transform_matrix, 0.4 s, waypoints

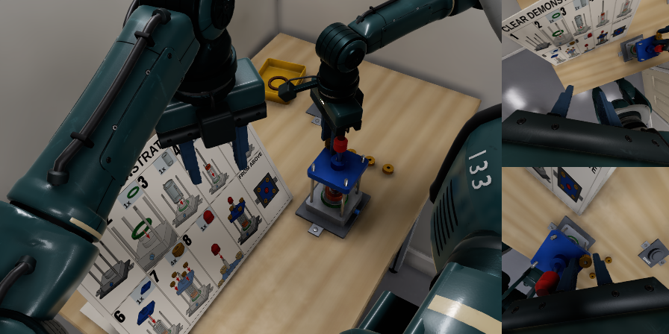R 397 -156 146, 0 0 -100, 85 -53 0, 28. L 365 153 388, 1 -1 -100, -50 -87 0, 44. Base. Camera 88 381 794, 46 -47 -76, -76 -64 -6
right matrix: 0.527 0.850 0.005 0.397 0.850 -0.527 0.001 -0.156 0.003 0.004 -1.000 0.146; gripper: 0.028
left matrix: 0.868 -0.497 0.008 0.365 -0.497 -0.868 -0.007 0.153 0.010 0.002 -1.000 0.388; gripper: 0.044
base: 0.000 0.000 0.000

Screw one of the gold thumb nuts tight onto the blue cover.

right matrix: 0.501 0.866 0.004 0.398 0.866 -0.501 0.001 -0.156 0.003 0.003 -1.000 0.146
left matrix: 0.868 -0.497 0.008 0.365 -0.497 -0.868 -0.007 0.152 0.011 0.002 -1.000 0.388
